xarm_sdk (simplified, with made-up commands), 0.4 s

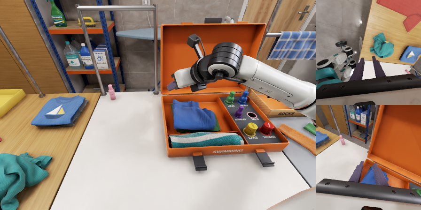R 556 -292 966, 73 0 -68, 0 -100 0, 38. L 353 355 1022, 14 -26 -96, 99 2 14, 31. Base. Head -24 40. Camera 148 -35 1271, 70 -31 -64, -41 -91 0
right.set_servo_cartesian([555.6, -291.9, 965.9, 179.7, -47.2, 0.3])
right.set_gripper_position(251)
left.set_servo_cartesian([353.2, 355.5, 1021.5, 171.7, 14.9, 89.2])
left.set_gripper_position(207)
base.move(0.0, 0.0, 0.0)
head.move(-24.1, 40.0)

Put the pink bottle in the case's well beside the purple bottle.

right.set_servo_cartesian([587.6, -235.0, 961.9, 179.7, -48.1, 3.0])
left.set_servo_cartesian([353.2, 355.4, 1021.5, 171.7, 15.0, 89.1])
